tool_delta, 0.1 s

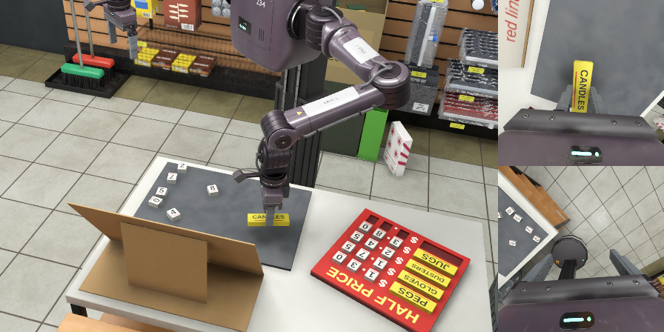R -336 753 1501, 0 100 0, -64 0 77, 110. L 101 1016 1075, 0 100 -1, -6 1 100, 31. Base. Camera 1084, 3 62 78, 100 -5 0

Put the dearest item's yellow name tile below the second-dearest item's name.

R500500500500500500500 L439488501500500464490 B500500500
